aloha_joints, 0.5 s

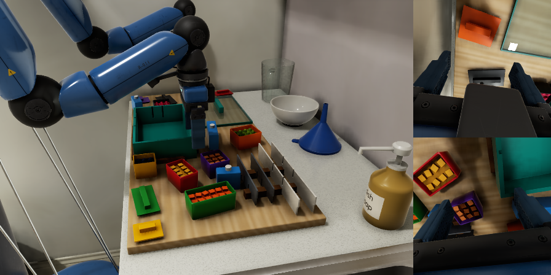R joints -12 11 103 0 -114 12, 481 -128 106, 0 0 -100, 0 100 0, 94. L joints 18 20 90 0 -110 -18, 530 358 106, 0 0 -100, 0 -100 0, 94. Torso joints 831. Base. Camera 385 -815 445, 16 88 -45, 98 -19 -2
[0.306, 0.351, 1.568, 0.000, -1.920, -0.306, 1.00, -0.214, 0.188, 1.801, 0.000, -1.989, 0.214, 1.00, 0.831, 0.000, 0.000, 0.000]

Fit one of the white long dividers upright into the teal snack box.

[0.305, 0.348, 1.576, -0.001, -1.923, -0.305, 1.00, -0.212, 0.184, 1.807, 0.001, -1.990, 0.213, 1.00, 0.831, 0.019, 0.013, -0.004]
